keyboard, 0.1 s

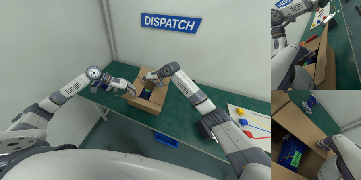R 112 499 477, 8 98 17, -88 -1 48, 96, tips 16 -10 124, 21 106 124, 4 106 125, -13 107 122, -28 104 102. L -62 460 344, 25 97 -1, -97 25 5, 96, tips 15 12 123, 21 -106 124, 4 -107 125, -12 -107 122, -28 -104 102. Base. Camera 665, 0 77 64, 100 0 0

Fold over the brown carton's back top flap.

L> a7 f2 s20 i4 e3 l1
